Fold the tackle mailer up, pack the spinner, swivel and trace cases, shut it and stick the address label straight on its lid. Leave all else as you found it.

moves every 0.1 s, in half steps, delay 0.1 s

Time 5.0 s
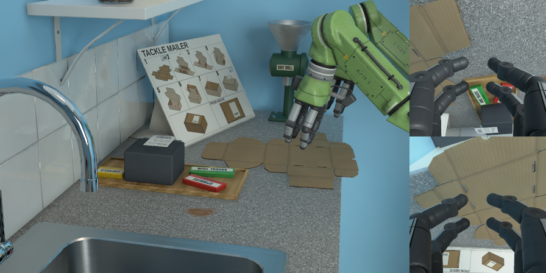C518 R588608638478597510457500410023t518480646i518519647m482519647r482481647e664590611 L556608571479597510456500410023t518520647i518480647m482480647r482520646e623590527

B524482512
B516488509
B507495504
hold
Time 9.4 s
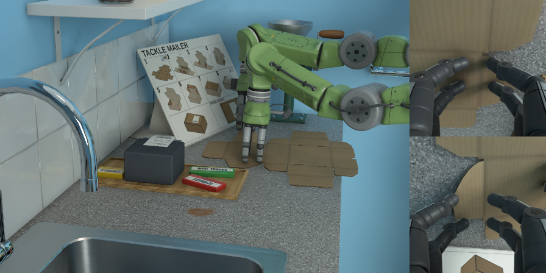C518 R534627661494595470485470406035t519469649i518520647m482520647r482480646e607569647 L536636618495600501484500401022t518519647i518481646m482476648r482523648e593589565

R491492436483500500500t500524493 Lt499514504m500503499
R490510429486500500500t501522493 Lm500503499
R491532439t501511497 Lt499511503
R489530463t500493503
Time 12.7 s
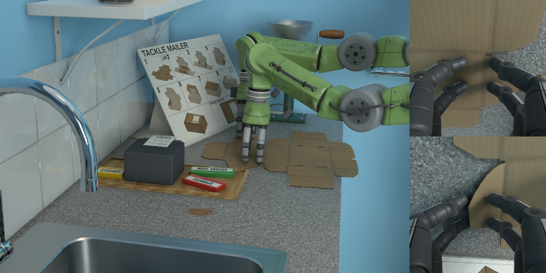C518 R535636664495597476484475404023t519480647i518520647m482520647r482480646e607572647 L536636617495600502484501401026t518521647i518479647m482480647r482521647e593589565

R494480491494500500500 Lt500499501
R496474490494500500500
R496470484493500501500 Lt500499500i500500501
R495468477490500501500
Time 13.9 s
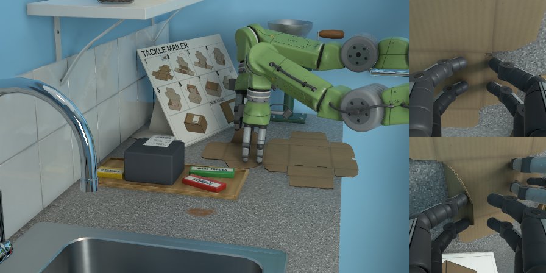C518 R532627647493592462485462409024t519480647i518520647m482520647r482480647e607572643 L536636617495600501484501401026t518521647i518478647m482480647r482521647e593589565

R499536499 Li500503501
R499530499t501499500
R500524500t501498501r500498501
Lt499497500i500504501
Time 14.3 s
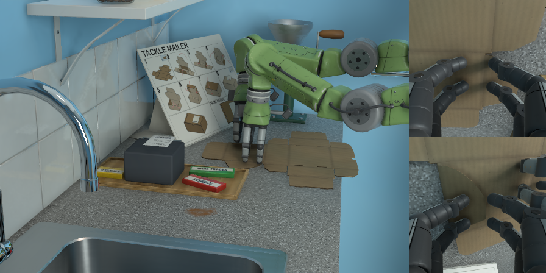C518 R531634646493592462485461409021t518482646i518520647m482520647r482482646e607575643 L536636617495600502484501401026t519521647i518478647m482480647r482521647e593589565

Rt500496502r500497501
Rt500495502
R499510499t500494502r500496501 Lt500496500i500505500
Rr500496502
Rt500493503r500495502
L502532493i500506500
R500512503500502500500t500493503 L503520494499502501500
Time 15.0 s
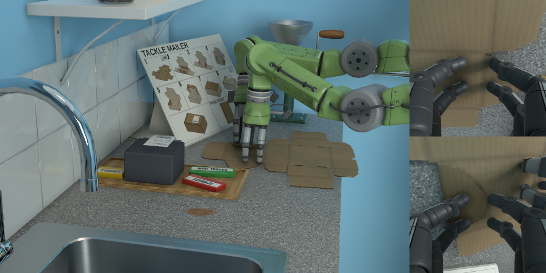C518 R531634646493592462485461409021t518482646i518520647m482520647r482482646e607575643 L536636617495600502484501401026t518520647i518478647m482480647r482521647e593589565

R508512514500510500500t500492503r500495502 L500514506499510501500
R521512530500526500500 L495514524499526501500i500507500
R531510540499534499500t500490503r500494502 L494512534500534503500
R532510539499532499500t500490503r500494501 L495512532500532503500i500501500
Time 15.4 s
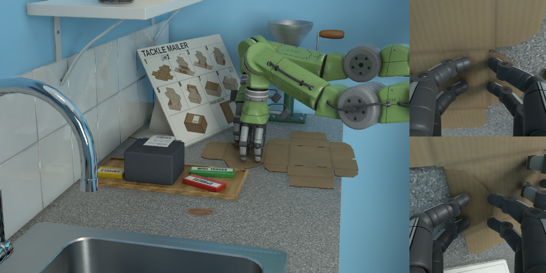C518 R533634649489592463474462411021t518483646i518520647m482520647r482481647e610578643 L535636620496600501473500404017t519518647i518485646m482480647r482521647e592588566

R524508527500522500500t500490502 L500512525501522501500i500498501
R513506513t500494501r500501499 L501512513t499499500i500496501
Rt500496500 Li500495501
Rr500503499 L501512499t498500500i500494501
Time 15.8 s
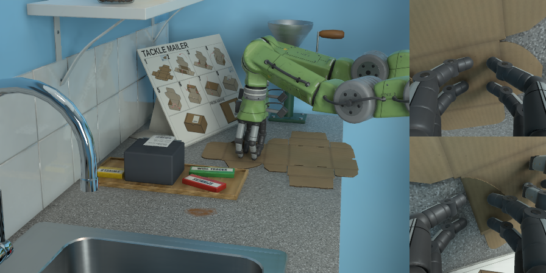C518 R536635654484592465463461415026t518478647i518520647m482520647r482477648e616583644 L534636624496600501461500408016t519518647i518486646m482480647r482521647e591586569

Rt500497500 Li500493501
Rt500498501 Li500492501
R501490501504488499500 Lt499501500i500492501
R501466501516464496500t500499501 Lt499502500i500493501
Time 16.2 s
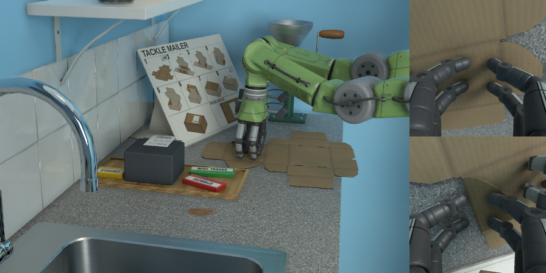C518 R537635654485592465464462415026t518478647i518520647m482520647r482479647e616583644 L534636624496600502461500408019t518518646i518482646m482480647r482521647e591586569

R501446501523456495500t500501500 Lt500502500i500493501
R501444499526470492500t500503499
R501452496526488492500t500503499 Lt500502501
R503460494526496495500 Li500494502
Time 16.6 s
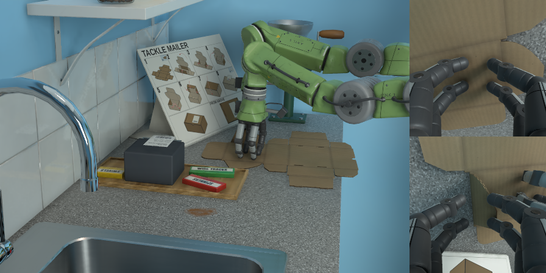C518 R537625655496597477484477404025t518478647i518520647m482520647r482479647e612575642 L534636625496600502461500408022t518519645i518480645m482480647r482521647e591586569

R503488494527500499500t500506500i500496500m500495500r500505500e503492472 Le501508499
R502528493530500502500t500505498i500493498m500493498r500507498 Lt500503502i500494503
R502556493524500502500t500502500i500498500m500498500r500502500
R502560493514500500500t500503499i500496499m500497499r500504499
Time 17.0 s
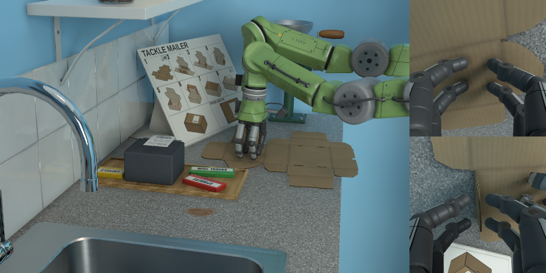C518 R537626654497600496484496401015t518484646i518516646m482516646r482484646e612574636 L534636625495600502461500408022t518518646i518480646m482480647r482521647e591586569

R500544494t500507498i500491497m500491497r500509497 Lt500504502
R500522497503500500500t500503501i500496501m500497501r500504501
Rt500503501i500497501m500498501r500503501
Rt500501502i500499502m500500502r500501502 Lt500505502
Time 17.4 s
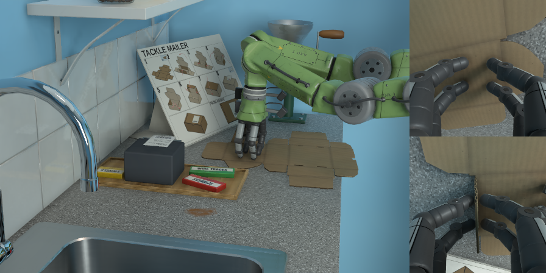C518 R537634654497600501484500401006t518488646i518510645m482511645r482489645e613579633 L534636625496600502461500408022t518518646i518480646m482480647r482521647e591586569

Rt500504500i500496500m500496500r500504500
Rt500505500i500495500r500505500 Lt501505502i500493503
Rt500505500i500495500m500495500r500505500 Lt501506502
Rt500501500i500500501m500496500r500501500
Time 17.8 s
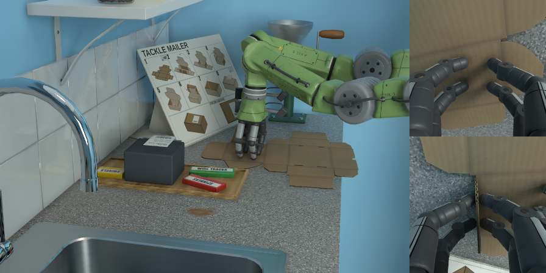C518 R537633654497600501484500401001t518491647i518508647m482509646r482491647e614579633 L534636625495600502461500408022t518519647i518480646m482480647r482521647e591586569

Rt500503498i500496498m500498499r500503498
Rt500509495i500486493m500488494r500513493
Rt500516492i500477488m500480489r500523488
Rt500519490i500474485m500476486r500526485
Rt500518491m500477487r500525486 Li500492502
Lt500506501
hold
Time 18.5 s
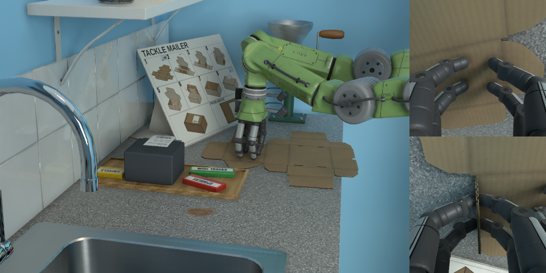C518 R537634654497600501484500401000t518493646i518506646m482507646r482494646e614579633 L534636625496600502461501408023t519520646i518481646m482480647r482521647e591586569

hold
L503500494
L503480494
R507498504500506500500 L493468490503496497500t499502501i500493502
R520498514500518500500 L475470480509486492500t500497500i500501500
R528498523501524501500 L457484472517488486500t500495499i500505498
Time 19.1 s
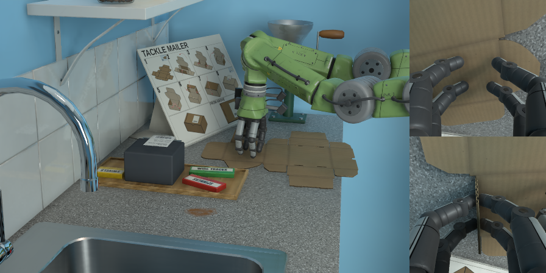C518 R537634654497600501483500401000t518493646i518506646m482507646r482494646e614579633 L533633624496600503462501408035t519525648i518474649m482480647r482521647e590585569

R528498523501526501500 L442494475526500483500i500506498
R522500517500520500500 L449496482527508488500i500505498
R514500512500514500500 L473498490
R508500506t500509496i500487493m500488494r500512494
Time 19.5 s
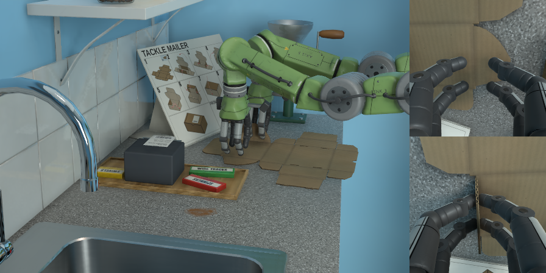C518 R542634659496600502467500406000t518493646i518506646m482507646r482494646e618582635 L524631620507598518465519408026t519520647i518479647m482480647r482520647e581583564

R507498502t500499500i500499500m500499500r500501500 L503496500
Ri500501500m500501500r500499500
Rt500498500i500501500m500501500r500499500 L503498500500500500500
Rt500498499i500502499m500502499r500499499
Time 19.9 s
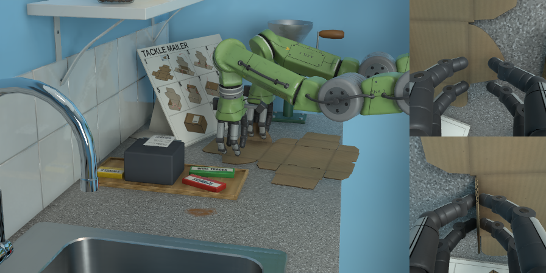C518 R543633660496600502464500407001t518491647i518508647m482509646r482492646e618582635 L523631620507598519465521409024t519520647i518480646m482480647r482520647e581583564

Ri500502499m500502499r500498499
Rt500492500i500510500m500509500r500491500
Rt500490501i500511501m500510501r500489501
hold
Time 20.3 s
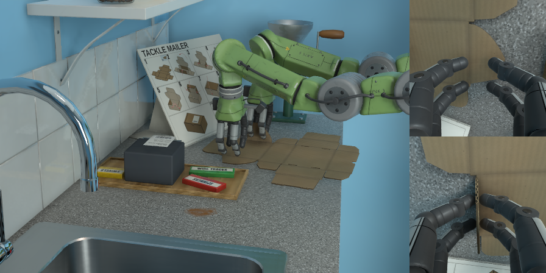C518 R543634660497600502464501407006t518489646i518511646m482511645r482489646e618582635 L523631620507598520465521409024t519520647i518480646m482480647r482520647e581583564

hold
hold
hold
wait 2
R504502499
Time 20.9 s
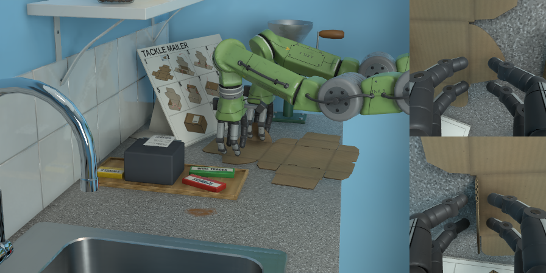C518 R543634660497600502464501407024t518480647i518520647m482519646r482480647e618582635 L523631620507598520465521409024t519520647i518480646m482480647r482520647e581583564

R507508496
R510514493500500503500
R510516490
R509514492
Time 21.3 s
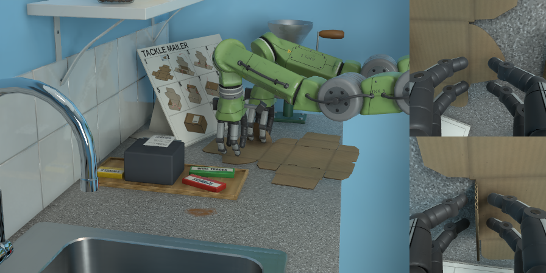C518 R544636659495600502464500407024t518480647i518520647m482519646r482480647e620584634 L523631620507598520465521409024t519520647i518480646m482480647r482520647e581583564

hold
R506508497
hold
Ri500503501
Ri500504502
R506508500 L503498497
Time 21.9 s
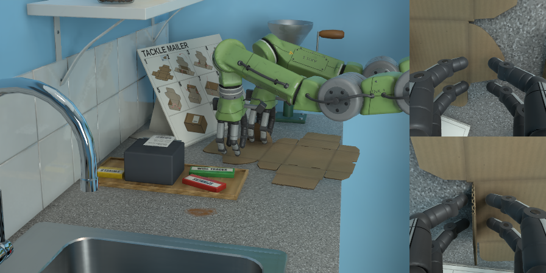C518 R544636658495600502464500407021t518480647i518518645m482519646r482480647e621585634 L523631620507598520465521409024t519520647i518480646m482480647r482520647e581583564

R506520500 L497502489504500499500
R506530500i500505502 L492506480510500496500
R506532500i500506503 L488514470517500492500
L488520467520500492500
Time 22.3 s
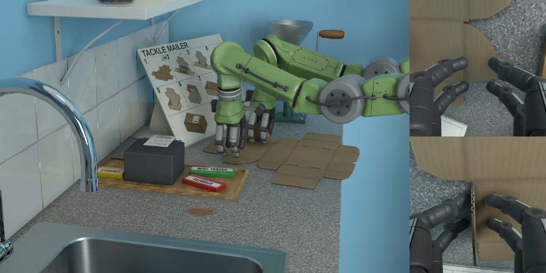C518 R544637658494600501464499407021t518480647i518517644m482519646r482480647e620585634 L522632616510596526465528410024t519520647i518480646m482480647r482520647e580584560

Ri500507505m500501501 L490524479514500495500
R507530502501500499500i500508505 L496522499506500497500
Rm500502501 L503514511
Ri500510506 L505504517
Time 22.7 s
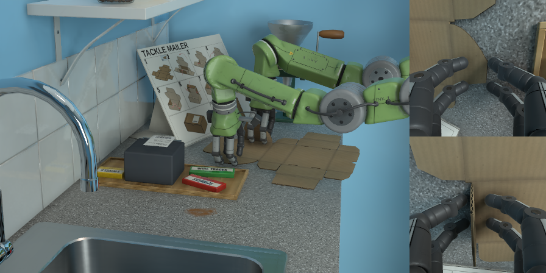C518 R544637658494600501464499407021t518480647i518517644m482519646r482480647e620585634 L520635614512594532466535412023t519519646i518480646m482480647r482520647e579587557

Rm500503501 L507504518
Ri500511507 L505502517
Ri500512507 L507496516r500498500
Ri500513507m500503502 L507488516r500496500
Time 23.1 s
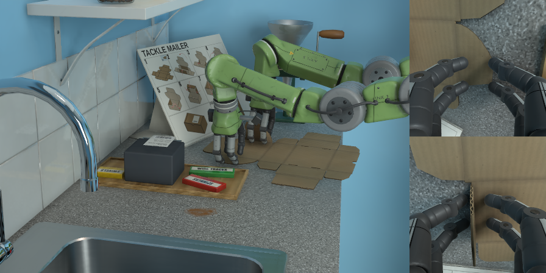C518 R544637657494600501464499407020t518480647i518516644m482519646r482480647e620585634 L521635616512594532466534412025t519521647i518480646m482480647r482524647e579587558

Ri500515507 L508478520r500494499
Ri500516507 L510470524r500492498
Ri500517507m500503501 L514466531t499495499r500489498
Ri500519507m500504501 L516468537503500497500r500487497
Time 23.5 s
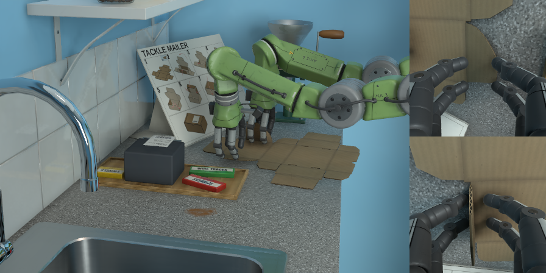C518 R544636658495600501464499407019t518480647i518515645m482519647r482480647e620585634 L522630618511594532466534412029t519525648i518480646m482480647r482528648e579585560

Ri500521507 L521472547507500496500t500492498r500485497
Ri500524507 L525480554509502494500t500491498r500483496
Ri500526508m500506502 L529498558509502494500t500490497r500482495
Ri500528508 L530522560t500492498r500483496
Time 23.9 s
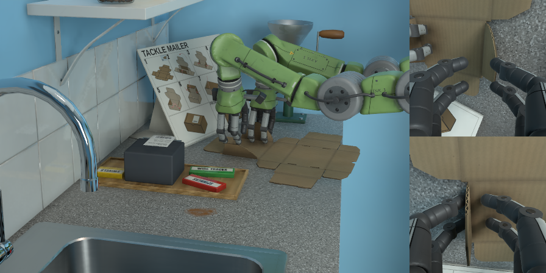C518 R544637658494600502464500407016t518480647i518512644m482518646r482479647e620585635 L524622625512593535466537413023t518519646i518480646m482480647r482522646e579582563

Ri500530507m500506501 L525546548503500494500
Ri500531507m500506501 L515554530t501508504r500500501
R504532496i500531506 L507556510t501514506r500506504
Ri500530506 L501552496t501518507r500511505
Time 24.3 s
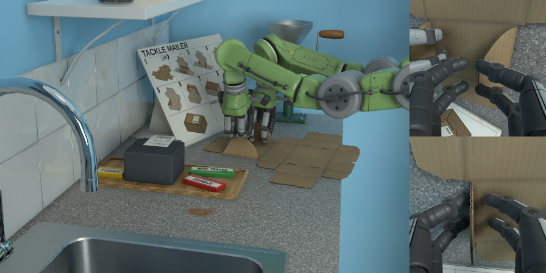C518 R545636659494600501464499407020t518480647i518516645m482523647r482480647e620585635 L529629635514592536467538414014t518510643i518480646m482480647r482506642e580582567

Ri500531506m500502501 L497532497r500511504
Ri500532506m500502501 L499526499t500506502r500508502
Ri500533506m500502501 L499516501r500506501
Ri500534506m500501501 Lt499506503
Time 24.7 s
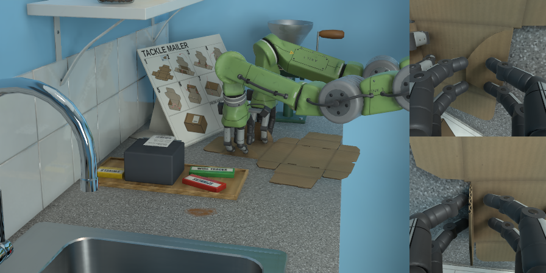C518 R545636659494600501465499406019t518480647i518515645m482522647r482480647e620585635 L528634634514592536467539414021t519517645i518480646m482480647r482517646e581585566

Lt499507503r500504501
Ri500535506 Lt499508503r500504501
Ri500536506m500500501 L499510501r500504501
Ri500537505 L497488500500502500500t499509503r500504501
L496464499
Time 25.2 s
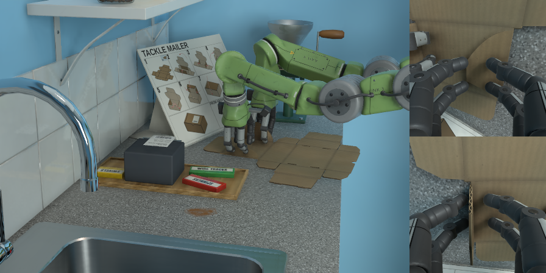C518 R545636659494600501465499406019t518480647i518515645m482522647r482480647e620585635 L529633634514592536467539414024t518520647i518480646m482480647r482520646e580584566

Ri500538505 L492442491497502503500t500507502r500501501
Ri500538505m500499501 L492438480491502506500t500496500i500502500m500504500r500497500
Ri500538505m500499501 L509446472486500517500t501490499i500504501m500506500r500494500
Ri500539504m500498500 L533460468484498529500t500489498r500494500
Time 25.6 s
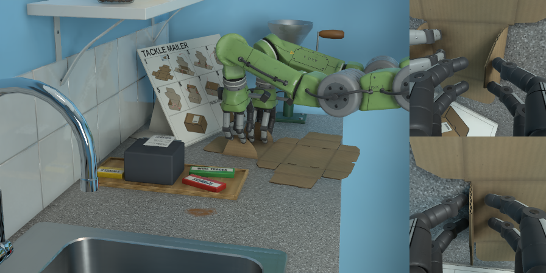C518 R544636659494600501465499406020t518480647i518516645m482521647r482480647e620585635 L528622631509595531464532412024t518522648i518481646m482482647r482519647e581582566

L567476468485496542500t500490498i500505500m500506499r500494499
Ri500539504 L594488470491496551500t500492499i500506500m500506500r500494500
L615502472493494556500i500506500m500506500r500494500
Rm500498500 L626516475496492557500t500495500i500506500m500505500r500495500
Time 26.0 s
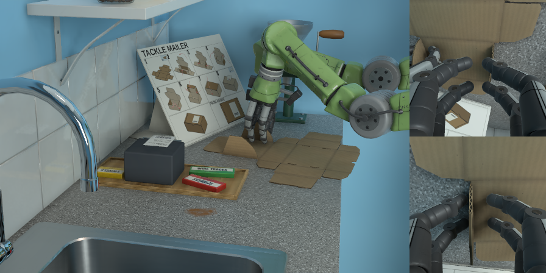C518 R544637659494600501465499406023t518480647i518519645m482521647r482480647e620585635 L542618625481595525460515410009t518511647i518486647m482488647r482513647e597592562

L632528478501490555500t500495500i500506500m500506500r500494500
Ri500536505m500497500 L630536482505492554500t500495500i500506500m500505500r500494500
Ri500535505 L618540489511500551500t500496500i500506500m500504500r500494500
L600540497516514546500t500493497i500511495m500510495r500490495
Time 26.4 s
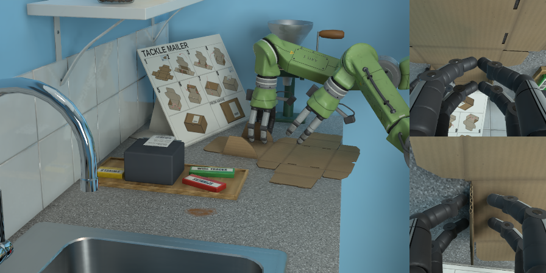C518 R544636659494600501465499406023t518480647i518519645m482521647r482480647e620585635 L567623621444579524462501408000t518506647i518492648m482494647r482508647e625608545

Ri500534505m500497500 L575540503516522534500t500486493i500520490m500520490r500481490
L547538502512518521500t500493497i500510495m500510496r500491496
L524534502507512513500t500495498i500507497m500506498r500494498
Ri500533505m500497499 L508532500t500497499i500506498r500495498
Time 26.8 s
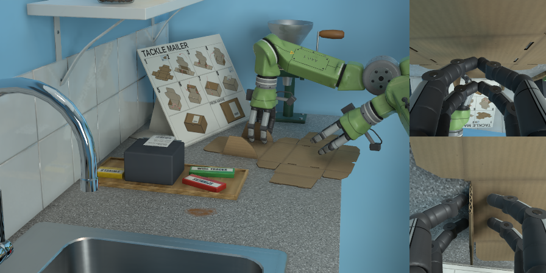C518 R544636659494600501465499406023t518480647i518519645m482520647r482480647e620585635 L581630622432563538452500413000t518505647i518494647m482495647r482506647e633614527

L500528500t500497498i500505497m500505497
L497526500r500495497
R507520493503502500500t500505500i500507504m500496500r500505500 L497526500t500493496i500509495m500510495r500491495
R510498496506504506500i500500503 Lt501486493i500518491m500519490r500481490
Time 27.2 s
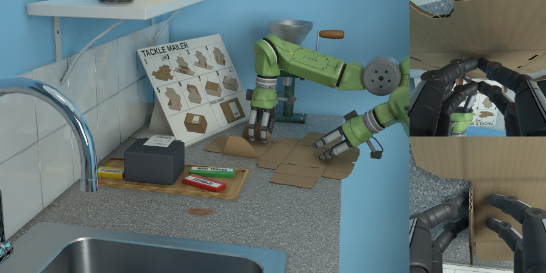C518 R545636659494600501465499406023t518480647i518520645m482518646r482480647e620585635 L582633622431560540450501413000t518506646i518494646m482494647r482507647e633615523

R511482500507504510500i500498502m500498501 Lt501481490i500525486m500527484r500474485
R510468504505502511500i500496500 L499524496t501481490
R506468506504500510500i500493499m500495500r500506500 Lt501481490i500526486r500474485
Rt500499500i500493499m500494500 Lm500526485
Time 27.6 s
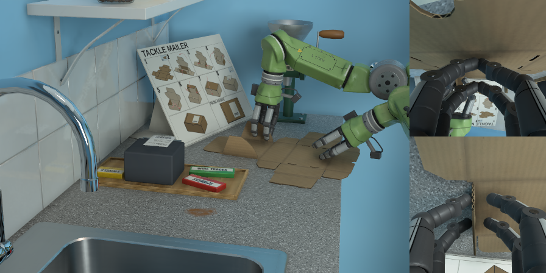C518 R546632659488599505463500407017t518485647i518518647m482515647r482484647e625587633 L581633623431560541450501414000t518505646i518495645m482496646r482506646e633615523

Rt500499500i500494500m500494500r500506500
Ri500495500m500494500r500506500
R500500500i500495500m500494500r500506500
Ri500495500m500495500r500506500
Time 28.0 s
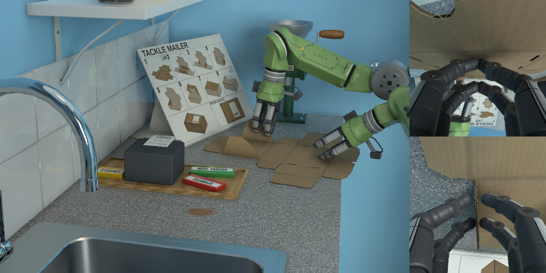C518 R546631660487599505463500407011t518484647i518511647m482509647r482490647e626588633 L581633623431560541450501414000t517505646i518495645m482496646r482506646e633615523

Ri500495500m500499499r500501499
Rt500501500i500497500m500497499r500504499
Rt500508497i500491495m500487494r500513494
Rt500514494i500482490m500478489r500523488
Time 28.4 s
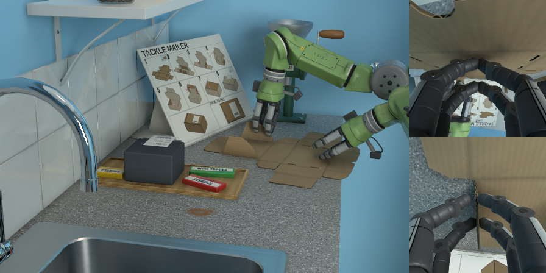C518 R547631660487599505463500407007t518484647i518508647m482508647r482491648e626588633 L581633623431560541450501414000t517505646i518495645m482496646r482506646e633615523

Rt500518492i500476485m500472484r500530483
Rt500512494
Ri500478487m500474484
Rr500529483
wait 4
R501496501
